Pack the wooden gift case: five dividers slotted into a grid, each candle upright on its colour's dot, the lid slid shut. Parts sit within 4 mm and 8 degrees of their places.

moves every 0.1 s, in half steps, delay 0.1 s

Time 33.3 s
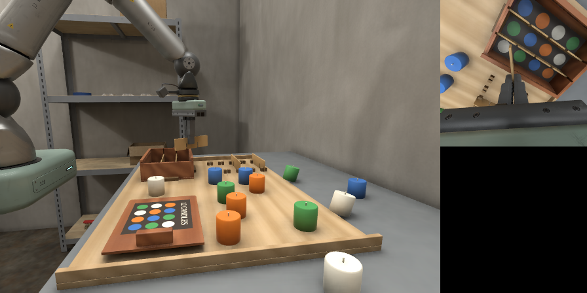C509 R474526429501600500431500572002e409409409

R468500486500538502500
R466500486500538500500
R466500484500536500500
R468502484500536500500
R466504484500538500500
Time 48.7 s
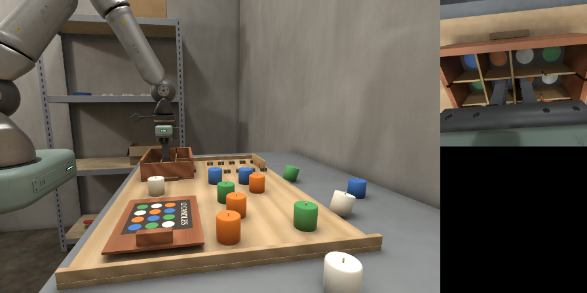C509 R455545433500600499483500599020e407411418

R508452501500496500500
R514438502500490500500
R531446504500478500500
R549464508500468500503
R560482509500464500500
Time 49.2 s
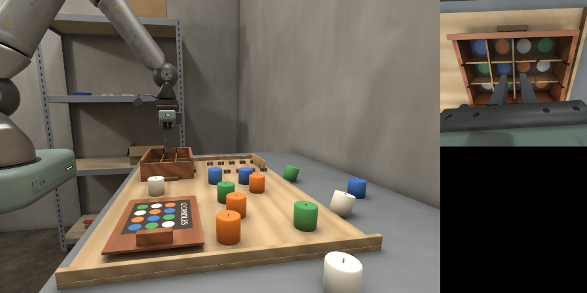C509 R459532433500600500475500597020e401407413

R560492509500464500500
R559498507500464500500
R560502509500464500500
R560502509500464500500
R562502508500462500500
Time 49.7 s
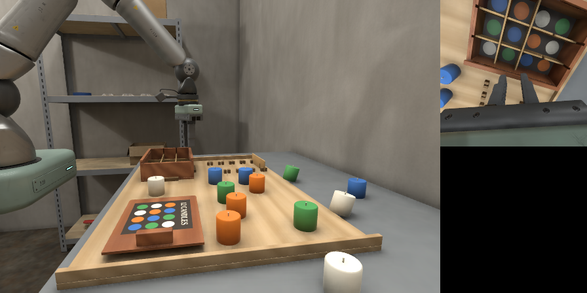C509 R475530435500600499443500582023e411411413

R562502508502462500500e537526505
R560502509502464500500e537526505
R560500509500464498500
R561500506500464498500
R559502507500464500500
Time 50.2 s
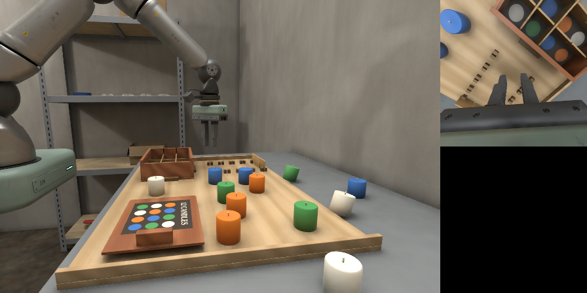C509 R492530438500600500418500557023e422419414

R560502509500464500500
R562502508500464500500
R562502508500464498500
R560502509502464498500
R560502509502464500500
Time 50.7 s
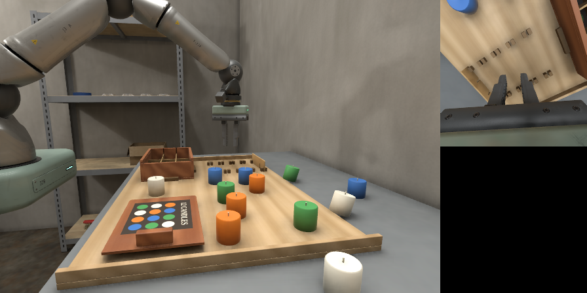C509 R509530440500600499403500526023e433429413

R560504509500464500500
R560508509500464500500
R562514508500466500500
R561524506500470500500
R543528507500482498500
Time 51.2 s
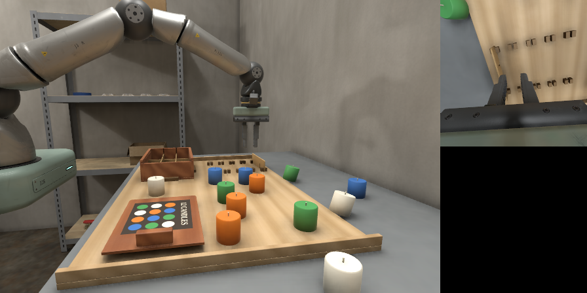C509 R525532442499600500400499492023e445444412

R523526503
R508514503
hold
hold
R498500500
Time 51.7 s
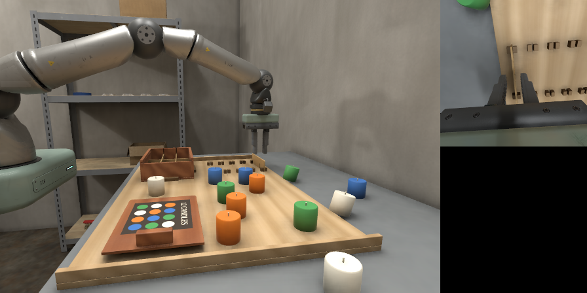C509 R532537442500600500401500484023e450454413

hold
hold
R500506502
R499516504
R499530506
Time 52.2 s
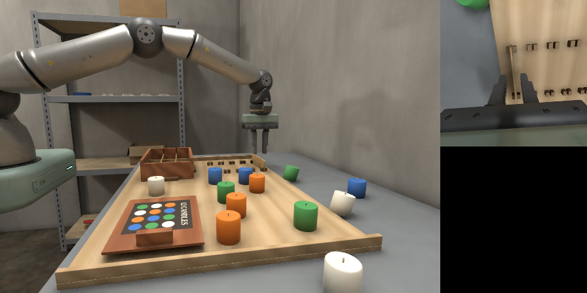C509 R531538443500600500401500484023e450454413

R499538504
R500532502
R500520500
R500510500
hold
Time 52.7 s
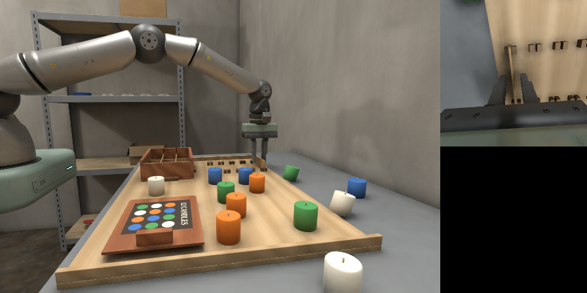C509 R531545444500600500401500484023e451457414

hold
R500500500500500500477
hold
hold
hold
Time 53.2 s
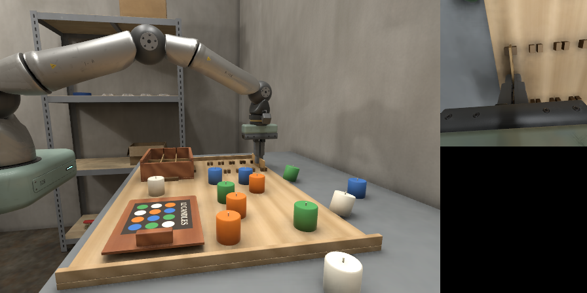C509 R531546443500600500401500484002e451457414

hold
hold
R500488500
R500474500
R498456500500504500500
R494442501500512500500
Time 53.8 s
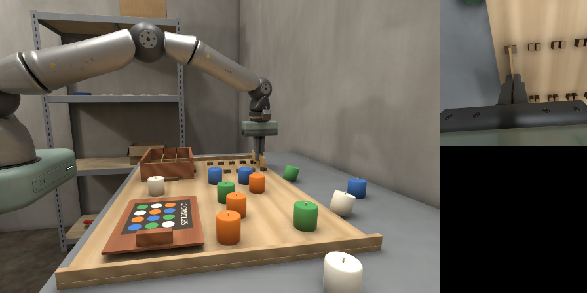C509 R531542443500600500401500484002e451456413

R482438500500522500500
R468446500500532500500
R451460498500536502500
R443470499500536502500
R437482500500536500500
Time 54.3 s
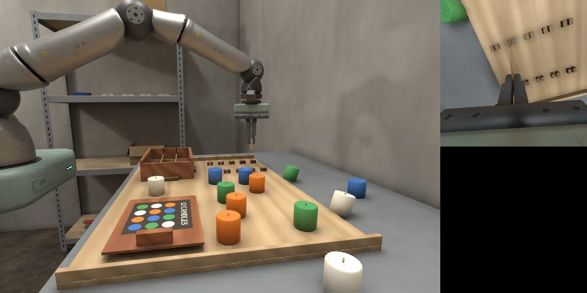C509 R523528443500600500401500510002e444442413

R436490500500538500500
R436496500500538500500
R437500500500536502500e455458512
R436500500500536502500
R434500500498536500500
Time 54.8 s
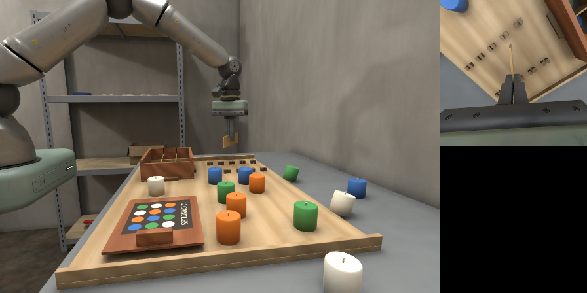C509 R505526444500600500410500544002e431427415

R435500498498536500500
R436500500500536500500
R436498500500536502500
R436498500500536502500
R436500500500538500500
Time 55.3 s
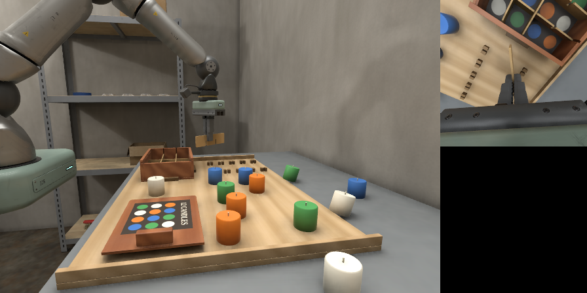C509 R487526444500600500431500572002e419417416

R436500500500538500500
R435500498500536500500
R435500498500536502500
R436500500500536502500
R436502500498536500500
